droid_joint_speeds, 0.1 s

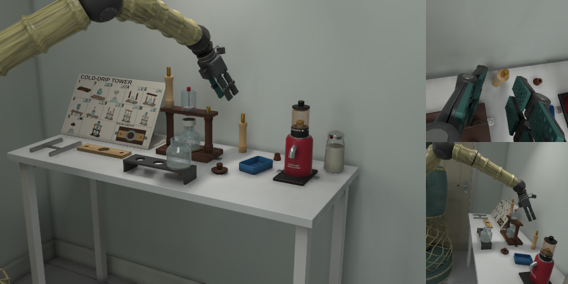R joints 123 16 43 74 111 42 39, 1021 -78 230, 53 9 -84, 16 -99 0, 38. Torso joints 510. Camera 122 -1739 631, 43 85 -30, 89 -45 0

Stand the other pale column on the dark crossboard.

[-0.23, -0.10, -0.02, -0.32, -0.02, 0.00, -0.06, 0.66, 0.001]
